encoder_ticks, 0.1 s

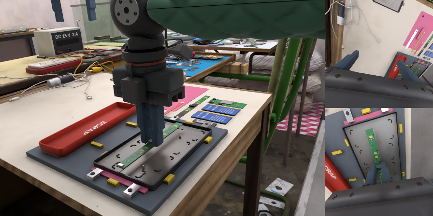R joints 88 26 -90 121 87 -90 101, 577 58 40, 0 0 -100, -11 -99 0, 14. L joints 108 59 -95 98 100 -99 40, 778 399 235, 0 0 -100, 0 -100 0, 110. Torso joints 457. Camera 239 -162 253, 80 46 -37, 48 -88 -6
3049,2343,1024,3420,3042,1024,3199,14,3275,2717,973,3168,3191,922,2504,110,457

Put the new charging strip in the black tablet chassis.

3047,2344,1022,3421,3039,1025,3199,9,3275,2717,973,3168,3191,922,2504,110,457
